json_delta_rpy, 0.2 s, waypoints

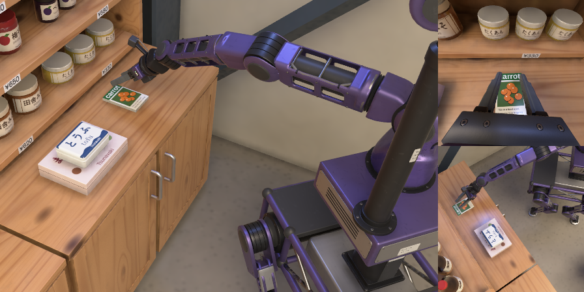R 727 478 75, 58 47 -67, 62 -78 -1, 40. Camera -609 753 1097, 66 -31 -69, -35 -93 8

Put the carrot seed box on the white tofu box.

{"arm": {"position": {"x": 2.1, "y": 2.4, "z": -4.0}, "rotation": {"roll": -0.3, "pitch": -0.2, "yaw": -0.2}}}
